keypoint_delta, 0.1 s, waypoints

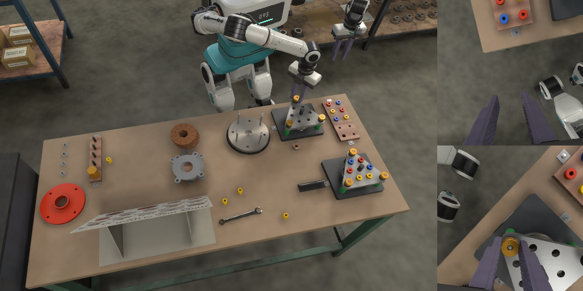R 349 1052 927, 0 100 0, 73 0 -69, 29. L 556 994 1130, 0 100 0, -99 0 -13, 37. Base. Camera 1157, 0 84 54, 100 0 0

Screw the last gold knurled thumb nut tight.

R500499500520501481477501520 L500500500500500500500500499
